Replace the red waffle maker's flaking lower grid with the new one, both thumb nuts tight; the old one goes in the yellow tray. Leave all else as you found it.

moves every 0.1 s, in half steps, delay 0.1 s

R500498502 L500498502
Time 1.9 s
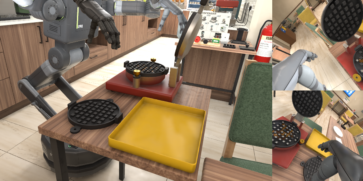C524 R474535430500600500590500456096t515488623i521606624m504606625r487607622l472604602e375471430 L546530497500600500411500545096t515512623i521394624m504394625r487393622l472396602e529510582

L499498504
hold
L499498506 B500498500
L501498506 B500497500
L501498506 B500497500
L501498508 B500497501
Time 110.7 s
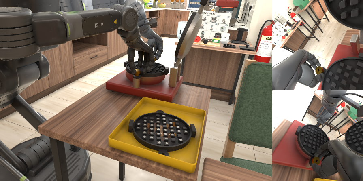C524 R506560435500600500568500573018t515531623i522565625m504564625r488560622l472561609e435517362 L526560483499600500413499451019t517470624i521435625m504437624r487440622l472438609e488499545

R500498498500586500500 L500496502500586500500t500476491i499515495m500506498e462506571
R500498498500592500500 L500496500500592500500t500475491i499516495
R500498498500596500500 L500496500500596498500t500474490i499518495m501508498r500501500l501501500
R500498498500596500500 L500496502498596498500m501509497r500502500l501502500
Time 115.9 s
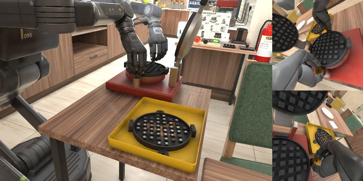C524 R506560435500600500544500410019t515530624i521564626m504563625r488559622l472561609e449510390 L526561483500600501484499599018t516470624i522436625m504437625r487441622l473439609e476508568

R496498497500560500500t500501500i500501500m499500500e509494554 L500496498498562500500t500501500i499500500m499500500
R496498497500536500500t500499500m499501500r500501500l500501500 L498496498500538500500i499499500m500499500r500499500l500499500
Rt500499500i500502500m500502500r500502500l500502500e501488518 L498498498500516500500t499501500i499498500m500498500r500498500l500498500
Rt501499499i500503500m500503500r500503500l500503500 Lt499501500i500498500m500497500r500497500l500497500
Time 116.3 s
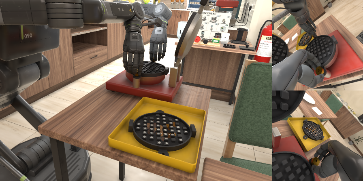C524 R506560435500600500508500400022t514527625i521565626m503564625r488559622l472561609e452508401 L526560483500600500522500598022t516472624i521434625m503436625r487441622l473439610e481512562

R496498499500500500500t501498499i500504500m500504500r500505500l500505500 L498496500t499503500i500496500m500496500r500495500l500495500
Rt501496500i500504500m500504501r500510500l500510500 Lt499504500m500495500r500490500l500491500
Ri500502500 Ll500492500
Rt500499501
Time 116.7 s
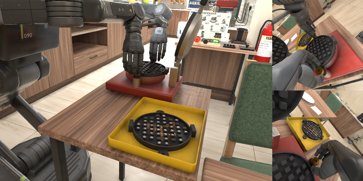C524 R506561435500600500508500400030t515524624i521570626m503568625r488567622l472570609e451507402 L526560483500600500522500598030t515476624i521430625m503431625r487433622l472431610e481512561

R498496500500486500500m501501500 L498498500500486498500
R498496500500466500500t500501500 L498498500500468498500
R498496498500444498500 L496496499500444500500
R496498499500426498500 L496496499500424500500
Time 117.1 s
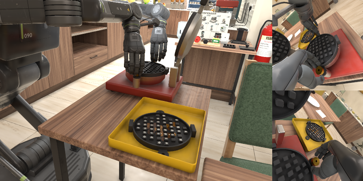C524 R506560435500600500524500403031t515524625i521570626m504569625r488570622l472573609e451506399 L526561483500600500506500600032t515477624i521430625m503430625r487430622l472428610e480512563

R496498499500416500500e481480432 L496496497500416500500
R496498499500414500500 L496498497500416500500t500499500
R498496498502418500500 L498496498498418500500
R498498498502418500500e472494433 L498498500500416500500
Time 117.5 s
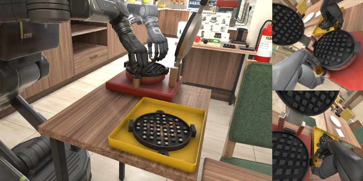C524 R506560435500600499575500434031t515524624i521570626m504570625r488570622l472573609e447503386 L526561483500600501449499586031t515476624i521430625m503430625r487430622l472428610e474510570

R498498498502416500500 L498498500500414500500
R498498500502412498500 L498496498500412498500
R498498500502410498500 L498496498500408498500
R498498498500408500500e468506448 L498496498500404500500e541490446
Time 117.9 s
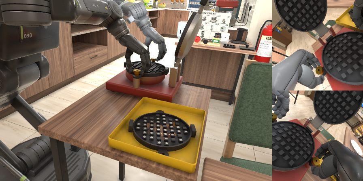C524 R506560435500600500600500491031t515524624i521570626m504570625r488570622l472573609e441503371 L526560483500600500408500540031t515476624i521430625m503430625r487430622l472428610e475510569

R498498498502410500500e474500461 L500498498500406500500
R500496498502414498500 L500496500502412500500
R498498500502418498500 L498498500502418500500
R498496500502420500500t500505500i500494500m500495500r500495500l500495500 L496498499502420500500t500495500i500505500m501505500r500506500l500505500e536494429
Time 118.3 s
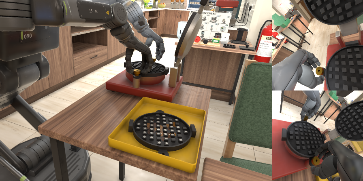C524 R506561435500600499585500552031t515524624i521570626m504570625r488570622l472573609e435505362 L526560483500600499403500476031t515476624i521430625m503430625r487430622l472428610e484508557

R498496500502420500500 L496500499502418502500
R500496500502418500500t500505500i500494500m500495500r500495500l500495500e518568525 L496498499502418502500t500495500i500506500m500505500r500506500l500505500e528478426
R498500500500426500500t499502500i500498500m500496500r500495500l500495500e525576536 L496500499502428502500t500499500i500501500m500501500r500505500l500506500e521462434
R496500497500440500500t500512497i499493498m500497499r500494500l500494500 L498496500502440500500t501488497i500507498m500502499e513460443
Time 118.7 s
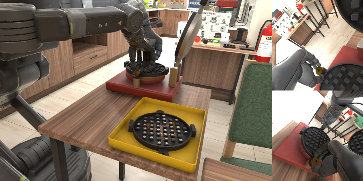C524 R506560435499600500542500591022t516527625i521565626m504564626r488565622l472567609e437515364 L526561483500600499433500426023t515473625i521435626m504435625r487436622l472433610e490506543

R496498497500474498500t502523492i499487496m500495498 L498496500502472500500t502477492i500512496m500505498e503460470
R496498499500514500500t502530488i499482494m500493497 L498496500502514500500t504470488i499516494m500507497e494464497
R498498500498548500500m500493497 L496496501500550500500
R498498500498572500500i499480493m501491496r500498500l501497500 L498496502500572500500t504471489i499517494m501508497r500502500l500502500e479486555
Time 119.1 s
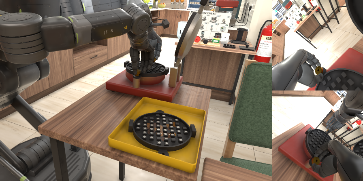C524 R506561435499600500535500594018t515531624i522565626m504564625r488560622l472562609e438520367 L526561483500600500439500421018t515469624i521436625m504436625r487439622l472437610e491498536

R500498500500582500500t503527489i499481493 L500496502500582500500t503472489i499518494
R500498500500584500500t503525491i498482494m501492497e490480484 L500496502500586500500
R500498500500584500500t503522492i498484495 L500496502500586500500t502473489
R500498498500588500500t503520494i498486496m500493498 L500496502500588500500t501474490i499517495m500507498
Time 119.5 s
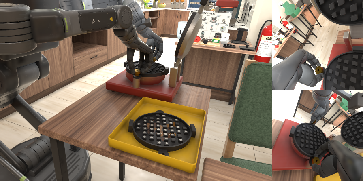C524 R506561435499600500580500559018t515531624i522564626m504563625r488558622l473559609e435515362 L526561483500600500406500467018t516469624i521435625m504437625r487441622l472439610e486497549

R500498498500594500500t503518494i499487496m500494498 L500496502500594500500t501475491m500506498
R498498500498596500500t502517495i499488496 L500496502500598500500t501476491i500516495
R498498498498592500500t501515496i499489497m500496499 L500496500500594498500t500478492i500515495
R500498498500588500500t501514496 L500496500498590498500t499480493i499514495m500505498e467510543
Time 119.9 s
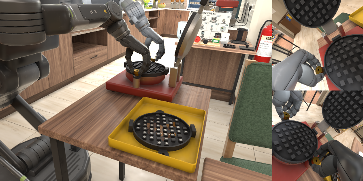C524 R506560435500600500600500496018t516530624i522564626m504563625r488558622l473559609e438512366 L526561483499600501406499533018t516469624i522435626m504437625r487441622l472439610e478502564

R498498498500584500500i498490497 L500496500498584500500t499481493
R498498498498580500500t502514496 L500496500500582500500t499482494i499512496m501504498
R498500498498580500500t502513496i499492497 L500496500498582498500
R496500497500580500500t501512497m500497499e527494571 L500496500498582498500t500479493i499514496m501505498
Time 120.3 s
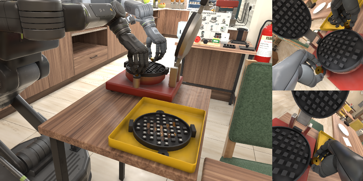C524 R506560435500600500580500440019t515529625i521564626m504562625r488558622l473559609e445512379 L526561483499600501441498581019t515470624i521436625m504437625r487441622l472439610e474503570

R496498497500582500500t501514496e524482575 L500496500498584498500t501476491i499515495m500506498e519532483
R496498497500586502500t502517495i499490497m500497498e521478580 L500496498498588500500t501477492e529546470
R496498497500578502500t501508498i500495499m500498499e515484571 L500496498498580500500t500489497i500507498m500503499
R496498497498560500500t500499500i500501500m500500501 L498496498498564498500t500501500i500499500m501500500
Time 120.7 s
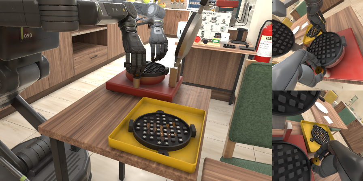C524 R506561435500600500531500405019t516529624i521564625m504562625r488558622l473559609e450509394 L526561484499600500497500600018t515469624i522436626m504437625r487441622l472439610e477509566

R496498497500526500500m500501500r500501500l500501500 L498496498498530498500m501499500r500499500l500499500
R496498499500486500500t500499500i500502500m500502500r500502500l500502500 L498496498500488500500t499501500i500498500m500498500r500498500l500498500
R496498499500450500500t500499500i500502500m500503500r500503500l500503500 L498496500500452500500t499501500i500498500m500497500r500497500l500497500
R498498500500426498500t500497500i500504500m500504500r500504500l500504500e487480443 L498496500500428498500t499502500i500497500m500496500r500496500l500496500
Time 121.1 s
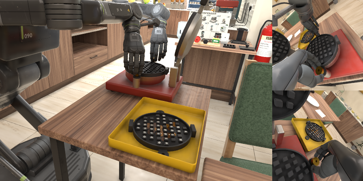C524 R506561435500600500522500403023t516526625i522566626m504564625r488559622l473560609e451508399 L526561483500600500507500600023t516473624i522433626m504435625r487440622l472438610e480511563

R498498500500416498500t500496500i500504500m500506500r500510500l500509500 L496496499500416498500t500504500i500497500m500496500r500491500l500491500
R496496499500414500500m500504500r500509500l500509500 L496496497500414500500r500492500l500491500
R496498499502416500500t500499500l500508500 L496498497500416500500t500502500i499499500
R498498498502418500500t500501500e472492433 L498498498500418500500
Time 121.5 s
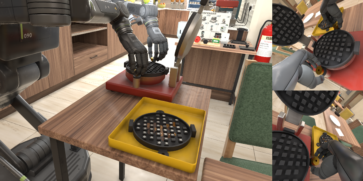C524 R506561435500600499574500433032t515523625i522570626m504570626r488569622l473570609e448505386 L526561483500600501450499587031t515476624i522430626m504431625r487431622l472429610e474509570

R498498498502416500500 L498498500500414500500
R498496500502414498500 L498496500500412500500
R498496500502412498500e466512438 L498496498500410498500
R498498498500408500500e466508446 L498498498500406498500
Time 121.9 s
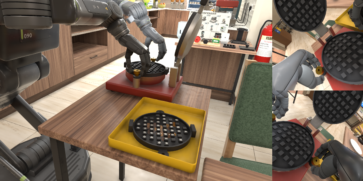C524 R506561435500600500599500489031t516524625i522570626m504570626r488570622l473573609e441505371 L526560483499600500409499541031t515476624i521430626m504431625r487430622l472427610e475508569

R498498498502408500500e472502459 L500498498500406500500
R500496500502412500500 L500498500500412500500
R500496500502420498500 L498498500502418500500
R498498500502422498500t499506500i499495500m500495500r500496500l500496500 L496498499502420500500t500495500i500506500m500504500r500506500l500505500
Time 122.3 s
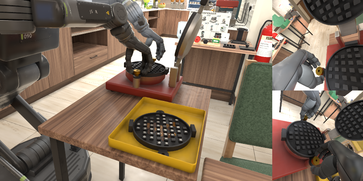C524 R506561435500600499586501552031t516524625i522570626m504570626r488570622l473573609e435506362 L526560483500600499403500477031t515476624i521430626m504431625r487430622l472427610e484507557

R498498498502420500500i499494500r500495500 L496498499502420502500t500494500
R498496498502418500500t500506500i500494500m500494500r500495500l500495500e518560525 L496500499502418502500i500506500m500504500r500506499l500505500e528486428
R498496500502424500500t501505499i500496499m500499499r500494500l500493500e522568538 L496500499502424502500t501500500i500504500m500504501r500504499l500505500e521464432
R496500499500438498500t501516495i500491497m501497498 L498498500502438500500t501498499i500502499m500499500r500504500l500506500e513458443
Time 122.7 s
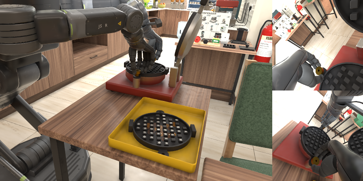C524 R506560435499600500543500590022t515528625i521566626m504564626r488565622l473568609e437516364 L526561483500600499432500427023t514473625i521435626m504435625r487436622l472433610e490506543

Rt502527489i499486495m501494497 Lt501487497i500507498m500501499r500504500e503460468
R498498500500510500500t502529488i499484494m501493497 L496496499502510502500t502475492i499513496m500504498e494464497
R498496502500546500500i499483494m500492497r500498500l500498500 L496496501500546502500t504469488i499517494m500507497
R498496502498570500500i499482494 L496496501500570500500e482490552
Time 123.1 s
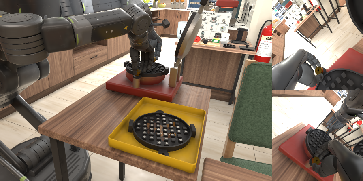C524 R506561435499600501534500594018t516532624i521566625m504564624r488561622l473563609e438521367 L526561483499600500440500420019t515469624i521436626m504435625r487441621l472438610e491497536

R500498502498580500500l500499500 L497496504500582500500t502471488i499520493m500508497r500501500l501502500
R500498500500584500500 L500496502500584500500t501472489
R500498500500584498500e497462495 L500496502500584500500t501473489
R500498500500584500500 L500496502500584500500t500475490i499518494m501506498
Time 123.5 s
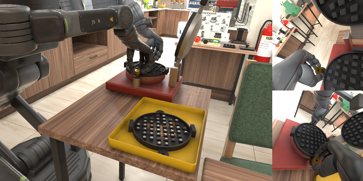C524 R505561435499600500579500561018t516532624i521565625m504564624r488559622l473561609e435515361 L526561483499600500406500465018t516469624i521436626m504437624r487442621l473440610e487497549

R500498500500590500500t501526489i499483494 L500496502500590500500t500477491i500516494m501505498
R500498498500596500500 L500496502500596500500t499479493i500515495
R500498498498594500500t501525490i499484495m501493498e534482552 L500496502498594498500t499480493
R500498498498590500500 L500496502498590498500
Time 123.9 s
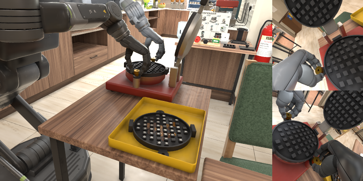C524 R505561436500600501600500500018t515531624i521565625m504564624r488559622l473561609e438510366 L526561483499600501405499530018t516469624i522436626m504436625r487442621l473440610e479501563

R501498496498584502500 L500496502498584500500i498514496
R501498496500582502500 L500498502500582500500m500505498
R499498496500580502500e530498568 L502496500498578498500i499515495e497504506
R499498496498578502500t503525491i499486496 L502496500498578498500
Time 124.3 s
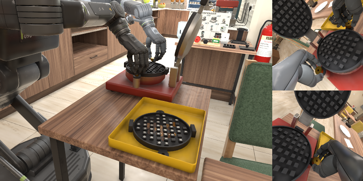C524 R506561436501600501582500443018t514531624i521564625m504564625r488559622l473561609e445509378 L526561483499600501439499579019t516469624i521436626m504436625r487442621l473440610e474504570

R499498496498582502500t504524491 L502496500498582498500e517524484
R497498495500586502500e522506578 L502496498500586500500e527542474
R497498495500582502500t502515496i500492498m500496499e516492574 L500496498500582500500t499488496i499509497m500503499e532544465
R497498495500568502500t500503500i500499500m500499500 L500496498498568500500t500498500i500501500m500501500
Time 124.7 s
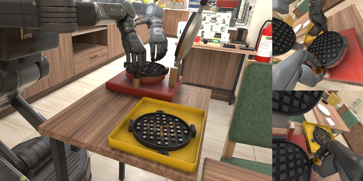C524 R506561436501600501536500407018t514531624i521564626m504564625r488559622l473561609e450510393 L526561484500600501493499600018t516470624i522436626m504436625r487442621l473440610e477509567

R495498495500548502500t500499500i500501500m500501500r500501500l500501500 L500496498498548500500t500501500i500499500m500499500r500499500l500499500
R494498497500524502500i500502500m500502500r500502500l500502500e504500527 L498496498500526500500t500501500i500498500m500498500r500498500l500498500
Rt501500499i500503500m500503500r500503500l500503500 Lt499501500i500498500m500497500r500497500l500497500
Rt500499499i500503500m500503500r500503500l500503500 Lt499501500i500498500m500497500r500497500l500497500
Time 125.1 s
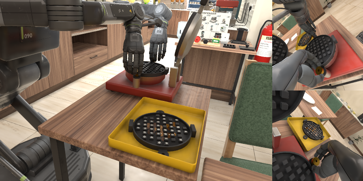C524 R506561435500600500508500400023t513527625i522566626m504565625r488560622l473563609e452509401 L526561483500600500522500598023t516473624i522434626m504435625r487440621l473439610e481512561

Rt501496500i500504500m500504500r500508500l500508500 Lt499504499i500495499m500496500r500492500l500492500
Rt501496500r500508500l500508500 Lt499505499i499497499m500498500r500491500l500491500
Lt499503500i499498500l500492500
R496498499500494500500t501500500 L498498500500494498500m500499500
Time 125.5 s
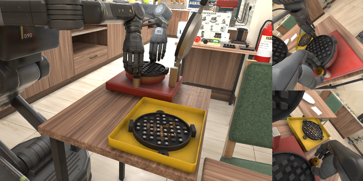C524 R506561435500600500508500400031t514523624i522570626m504569625r488569622l472571609e452509402 L526561483500600500522500598031t515477624i522430625m504431625r487432621l473430610e481512561

R496498499500476500500i499500500 L498498500500476498500
R498498498500454500500 L498496500500452500500t500499500
R498498500500432500500 L498496500500432500500
R496498499500418500500e483480432 L496496499500420500500
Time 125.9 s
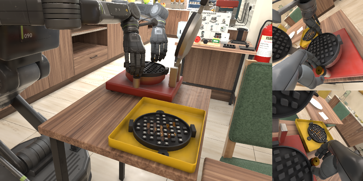C524 R506561435500600500532500405031t515524624i521570626m504570625r488570622l472572609e451508397 L526561483500600501498499600032t515477624i521430626m504430625r487430621l473427610e479512564

R496496497502416500500 L496498499500416500500
R498496498502418500500 L496496497498416498500
R498498500502418498500e472494433 L498496498500416498500e495486507
R498498500500416498500 L498498498500416500500
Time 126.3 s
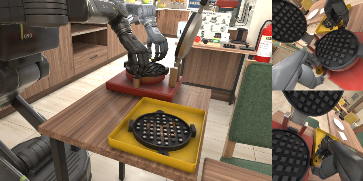C524 R506561435499600500581500441031t515524624i521570626m504570625r488570622l472572609e447505383 L526561483500600501441500581031t515476624i521430626m504430625r487430621l473427610e474510571

R498496498500416500500 L498496498500414500500
R498498498502412500500e466508438 L498498500500410500500
R498498498502408500500 L500498498500408500500
R496498499502408500500e469506452 L498498498500406500500
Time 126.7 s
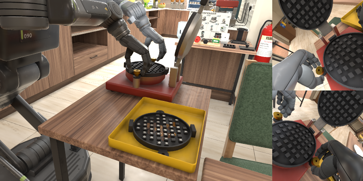C524 R506561435500600499600500501031t515524624i521570626m504570625r488570622l472572609e440505369 L526561483500600500405500530031t515476624i521430626m504430625r487430621l473427610e476508567

R498498500502412498500 L498498500502410500500
R498496498502418498500 L498496500502414498500
R498498498502422500500t500502500i500496500m500497500r500497500l500497500 L498498500502420500500t500498500i500504499m500502500r500502500l500502500
R498498500502420500500t500504500i500494500m500495500r500495500l500495500 L496498499502420502500t500496500i500506499m500504500r500505500l500507500e534498428
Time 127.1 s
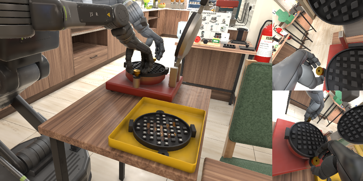C524 R506561435500600499580500560031t515524624i521570626m504570625r488570622l472572609e435508361 L526560483500600500406500467031t515476624i521430626m504430625r487430621l473427610e485507555

R500498500502418500500t500504500i500494500r500495500l500495500e515552521 L496500499502418502500t500496500i500505500l500504500e530484428
R498496500502422500500t500504500i500494499m500495500r500495500l500495500e523566534 L496498497502422500500t500496500i500503500m500504500r500505500l500505499e524466429
R496500499500434500500t499500500i500497499m500498500r500496500l500496500 L498498500502434500500t500501500i500499500m500504500r500504500l500504499e516464440
R496500497500456498500t501512497i500491498m500498499r500495500l500495500e517528531 L498496500502458500500m500504500l500503500
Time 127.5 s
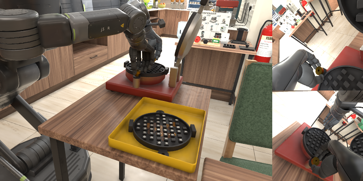C524 R506561435499600501536500593022t515527624i521565626m504564625r488563622l472565609e437518365 L526561483500600500438500422023t515473624i521435625m504435625r487436621l473434609e491504540

R496498497500498498500t502523492i500486496m500496498 L496496501500498500500t501492498i500504499m501500500r500503500l500503500
R496498499500536500500t503529489i499482494m500494497 L496498499500536500500t502480495i499510498m500502499r500501500l500501500
R498498500498564500500 L496498499500564500500t501483496r500502500l500502500e485494544
R498498500498578500500t504528489i499480493m501491497r500498500l500498500 L498496500500578500500t500486496r500501500l500501500
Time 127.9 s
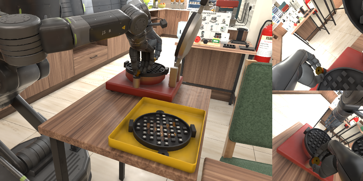C524 R506561435500600500541500591018t514531623i521565626m504563625r488559622l472561609e438521366 L526561483500600500433500425020t516470624i521435625m504436625r487439621l473437609e491501539

R500498500500584500500e485462477 L498496502500584500500t500483494i500511496m500504498
R500498500500584500500t504527489e495454491 L500498502500584500500t501480493i500513496m501505498
R498498500500582500500t504525490i498482493m500492497 L500498502500582500500t501476491i500515495m501506497
R498498498500588500500t504523491i498483494m500493497 L500496502500588500500t501473490i499516495e458510574
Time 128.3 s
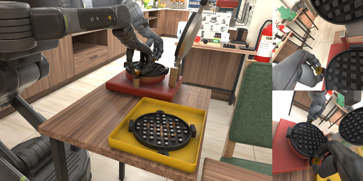C524 R506561435500600500585500552018t515531624i522564626m504563625r488558622l472559609e435514361 L526561483500600500403500476019t516470624i521436625m504437624r487440621l472438609e486501552

R500498498500594500500t504521493i498484495 L500496500500596500500i499516494
R500498500500596500500t503520493i498484495m500494498 L500496500500598500500m500506498
R498498500500592500500i498485495e537486561 L500498502498592498500
R498498498500588500500t502519494m500495499 L500498500498586500500
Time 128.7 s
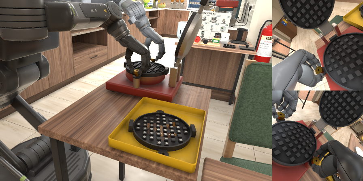C524 R506561435500600500599500488018t515530624i521564626m504563625r488557622l472559609e439510368 L526561483499600501409499542018t515469624i522436625m504437624r487440621l472438609e477504566

R498498498500586500500t502518494i499486495 L500498500498584500500
R498498498500582502500i499486496m501496499e531500572 L500496500498582498500e496504510
R498498498500578502500t502517494i499487496 L500496500498580498500
R498498498498580500500t502518494 L500496498498582500500e514520486
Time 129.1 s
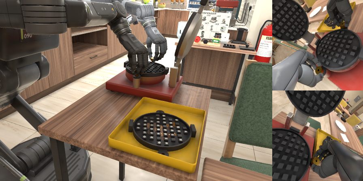C524 R506561435500600501574500433019t515529624i521564626m504562625r488557622l472559609e446509381 L526561484500600501448499586018t515469624i522436625m504436625r487440621l472438609e474506570

R496500497498586500500e522506577 L500496498498586500500e527540472
R496498499500584502500t501512497i500492498m500498499e518492578 L500496498498586500500t501483494i499511497m500505498
R496498499500568502500t500503500i500498500m500499500 L500496498498570500500t500496499i500503500m500501500
R496498497500542500500t500499500i500501500m500501500r500501500l500501500e506498537 L499496496500546500500t500501500i500499500m500499500r500499500l500499500
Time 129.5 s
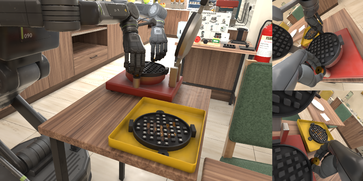C524 R506561435500600500523500403019t515529624i521564626m504562625r488557622l472559609e451509396 L526561484500600500506500600019t516469624i522435625m504437625r487440621l472438609e478511566

R496498499500500500500t501499500i500502500m500501500r500502500l500502500 L499498496500504500500t499501500i500499500m500498500r500498500l500498500
R496498499500462500500t501499500i500502500m500502500r500503500l500503500 L498498498500464498500t499501500i500498500m500497500r500497500l500497500
R498498500500434498500t500498500i500503500m500503500r500503500l500503500 L496496499500436498500t499501500i500497500m500497500r500497500l500497500
R498498498500420498500t500495500i500505500m500506500r500508500l500507500e484480437 L496496499500420500500t499503500i500496500m500497500r500496500l500496500
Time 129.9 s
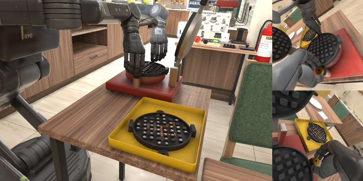C524 R506561435500600500530500405024t516526624i521566626m504564625r488560622l472562609e451508398 L526561483500600500499500600024t515472624i522433625m504434625r487437621l472435609e479512564

R498498498500416500500t499496500i500504499r500510500l500509500 L496496499500416500500t500503499
R498496500502416500500t500499500i500502499l500508500 L498498498498416500500i500500499r500498500l500498500
R496498499502418500500t500501500 L498498498500416500500t500502500i499501500m500499500r500495500l500495500
R498498500502418500500e470496432 L498496498500416500500
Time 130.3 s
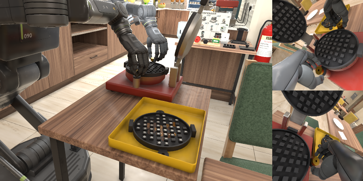C524 R506561435500600500580500440032t515523624i521570625m504569625r488570622l472571610e447505383 L526561483500600500442500582029t515475623i522431625m504432625r487434621l472432609e474510571

R498498498500414500500 L498496500500414498500
R498496498500412498500i500499500 L498498500500410498500
R498496500502410498500e465512442 L498496498500408500500i500499500
R498498500502406500500e467502452 L498498498500406500500
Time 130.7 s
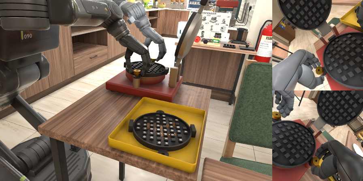C524 R506561435500600499600500498031t515524624i521570625m504570625r488570622l472572610e440506369 L526561483500600500405500532031t515477624i521431625m504431625r487430621l472428609e476509568

R498498498502410500500 L498498500502410500500
R498496498502418500500 L500498500502416500500
R498498500502422500500t500502500i500499500m500497500r500498500l500498500 L498498500502418500500t500498500i500502500m500501500r500502500l500502500
R500496500502420500500t500505500i500496500m500495500r500495500l500495500 L498498500502418500500t500496500i500505500m500504500r500505500l500505500
